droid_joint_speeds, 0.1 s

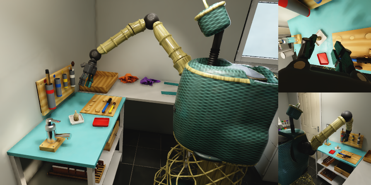R joints 141 31 14 97 -18 -35 33, 832 -291 235, 27 34 -90, -45 -78 -43, 56. Torso joints 623. Base. Camera 380 900 731, 3 -91 -40, -100 -7 7

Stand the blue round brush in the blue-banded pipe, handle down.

[-0.06, 0.35, -0.23, 0.07, 0.46, -0.29, 0.45, 0.50, 0.000, 0.000, 0.000, 0.00]
